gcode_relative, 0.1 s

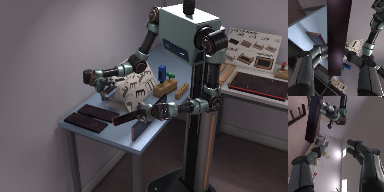R 486 -75 327, -11 99 1, -37 -5 93, 56, tips 0 -37 145, 12 36 146, -12 36 146. L 379 46 223, 0 -85 -53, 1 -53 85, 35, tips 0 26 144, 12 -26 146, -12 -26 146. Base. Camera 1207 1403 1270, -46 -73 -51, -85 53 0

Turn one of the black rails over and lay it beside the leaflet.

T1 G91 G1 X-12.5 Y-1.2 Z-15.5 A3.9 B2.0 C-1.0 S64.1
T2 G91 G1 X-3.2 Y-11.0 Z12.0 A-3.7 B-3.5 C-1.3 S20.5
